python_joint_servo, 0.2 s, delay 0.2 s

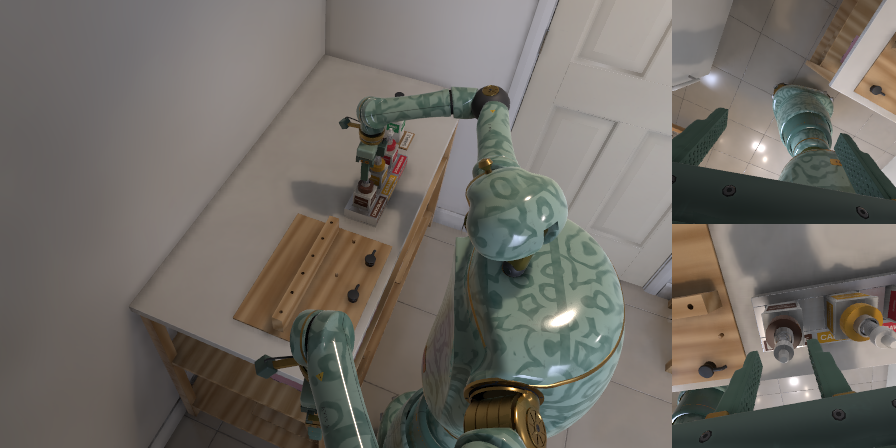R joints 71 95 -78 101 117 -91 43, 345 -554 178, 1 1 -100, -18 -98 -1, 47. L joints 143 53 -108 123 159 -112 103, 350 218 408, 0 0 -100, 0 -100 0, 110. Torso joints 347. Base. Camera 300 562 1292, 7 -63 -77, -99 -15 3
right.servo_j([1.239, 1.667, -1.356, 1.763, 2.046, -1.589, 0.756])
right.gripper.move(0.047)
left.servo_j([2.488, 0.918, -1.893, 2.154, 2.783, -1.951, 1.802])
left.gripper.move(0.110)
torso.move(0.347)
base.move(0.000, 0.000, 0.000)

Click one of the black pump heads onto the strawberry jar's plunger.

right.servo_j([1.264, 1.666, -1.286, 1.863, 2.101, -1.713, 0.590])
left.servo_j([2.487, 0.917, -1.893, 2.153, 2.783, -1.951, 1.801])
